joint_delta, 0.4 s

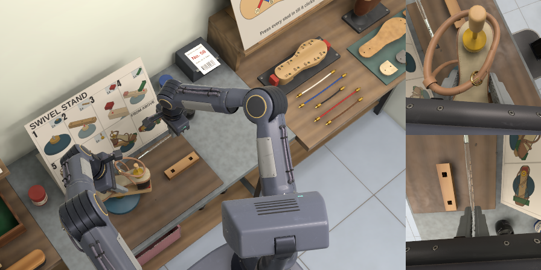R joints 14 53 22 77 -44 62 -66, 568 -216 937, -2 -1 -100, 100 2 -2, 4. L joints -12 61 -5 73 16 60 64, 529 11 927, -22 -45 -87, -89 45 0, 51. Torso joints 589. Base. Camera -161 325 2590, 35 -32 -88, -62 -78 4

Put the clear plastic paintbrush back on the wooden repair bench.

R452646492214554767392496 L500502500499500502501483 B500500500
